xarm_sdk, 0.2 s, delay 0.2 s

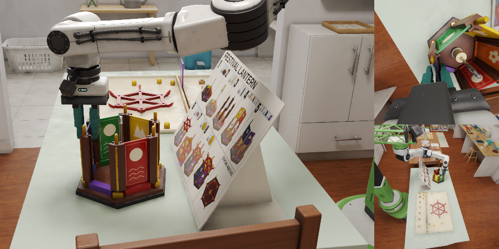R 834 130 131, 0 0 -100, -99 13 0, 22. Base. Camera 768 1096 557, -15 -91 -39, -99 15 2
arm.set_servo_cartesian([833.8, 130.2, 131.3, -180.0, 0.2, -97.6])
arm.set_gripper_position(199)
base.move(0.0, 0.0, 0.0)

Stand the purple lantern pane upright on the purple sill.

arm.set_servo_cartesian([829.8, 122.6, 177.4, -179.9, 0.2, -97.6])
base.move(0.0, 0.1, 0.0)
